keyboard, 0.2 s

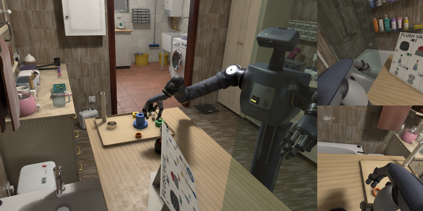R -9 568 1138, -8 93 -35, -99 -3 15, 37, tips 15 21 124, 23 73 125, 6 73 125, -10 41 66, -21 39 59. L 427 434 678, -48 88 -3, 37 23 90, 92, tips 15 7 124, 23 -100 126, 6 -100 125, -10 -40 66, -21 -40 60. Base. Camera 727, 2 40 92, 100 -4 0

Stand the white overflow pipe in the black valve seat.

R> a31 r17 w28 e4
